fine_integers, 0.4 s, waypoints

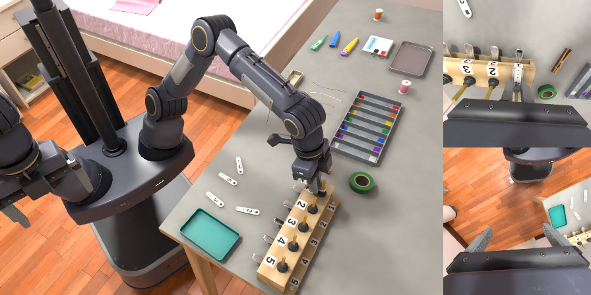R 408 -178 303, 0 0 -100, 0 100 0, 110. L 586 341 78, 23 9 -97, -37 93 0, 14. Base. Camera 876 -85 827, -56 32 -77, 58 81 -8
40846,-17771,30330,-7,-31397,4,11000,58599,34087,7774,-5481,28474,685,1417,0,0,0

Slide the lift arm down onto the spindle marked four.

40859,-17768,30326,-7,-31412,1,11000,58682,34113,9354,-5542,29287,454,39,7,-12,-6
